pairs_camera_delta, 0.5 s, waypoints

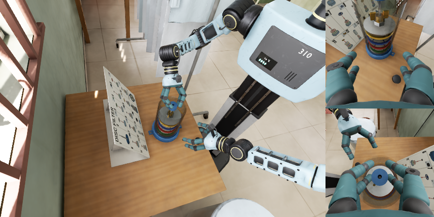R 51 -18 749, 11 97 20, -95 16 -27, 23, tips 19 -20 131, 19 20 131, -19 24 132, -19 -24 132. L 146 122 784, -64 -13 75, 68 -55 48, 99, tips 19 58 131, 19 -58 131, -19 -58 131, -19 58 131. Base. Camera 848, 13 -57 -81

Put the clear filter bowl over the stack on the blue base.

R: position x=-1 y=+6 z=+10 rotation rx=+0.1 ry=-0.2 rz=-0.4 grip=-1 thumb thumb_x=+0 thumb_y=-1 thumb_z=-1 index index_x=+0 index_y=+0 index_z=+0 middle middle_x=+0 middle_y=-40 middle_z=-21 ring ring_x=+0 ring_y=+41 ring_z=-21 | L: position x=+0 y=+0 z=+0 grip=+1 thumb thumb_x=+0 thumb_y=+0 thumb_z=+0 index index_x=+0 index_y=+0 index_z=+0 middle middle_x=+0 middle_y=+0 middle_z=+0 ring ring_x=+0 ring_y=+0 ring_z=+0 | base forward=+0 left=+0 turn_left=+0.0
